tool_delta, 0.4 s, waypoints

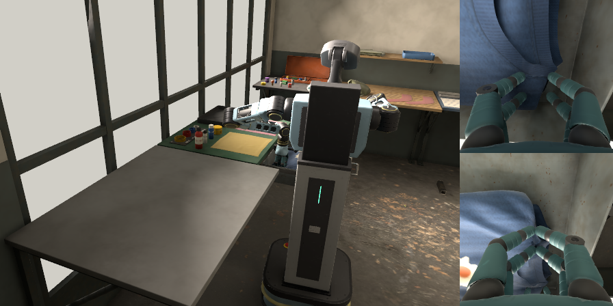R 494 852 1730, 0 100 0, -38 0 -92, 0, tips 19 -8 129, 19 6 128, -19 6 128, -19 -8 129. L 314 868 1804, 2 100 4, -38 5 -92, 34, tips 19 25 131, 19 -25 132, -19 -24 131, -19 25 131. Base. Camera 1512, 1 40 91, 100 -3 0

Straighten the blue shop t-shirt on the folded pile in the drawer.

R500500500500501500500t500524485i500467475m500467474r500534474 L500500505500500500501t500500500i500500499m500499501r500500500 B500500500
